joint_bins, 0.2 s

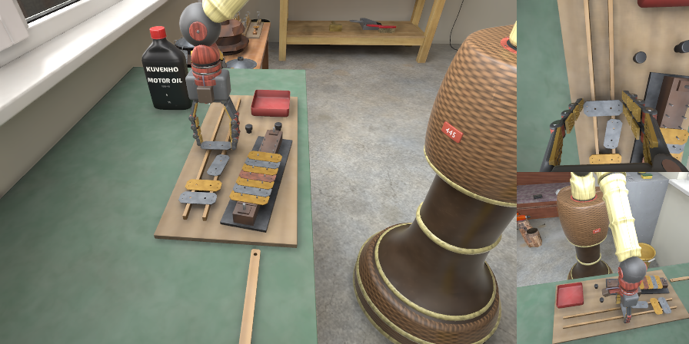R joints 14 57 21 54 0 48 -83, 763 -174 43, -1 1 -100, -94 35 1, 79. Torso joints 324. Camera 824 507 504, -18 -74 -65, -97 26 -2

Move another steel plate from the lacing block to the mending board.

128 131 127 126 128 129 127 173 128
